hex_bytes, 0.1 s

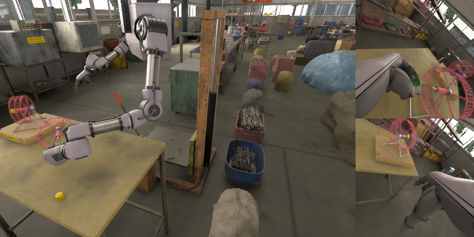R -704 479 1328, 0 100 0, -89 0 -45, 71, tips 15 -12 123, 26 104 124, 5 44 74, -11 40 67, -27 38 60. L -556 519 668, -45 32 83, 80 -26 54, 20, tips 15 -29 124, 22 -64 125, 5 -64 125, -12 -41 59, -27 -39 53. Base. Camera 625, 0 49 87, 100 1 0

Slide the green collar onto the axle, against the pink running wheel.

80080080080080080041D80080080080080080080080080080080080080080080081882482F7C68C97FAF15800800800800800800800815801800800800800800800800800800
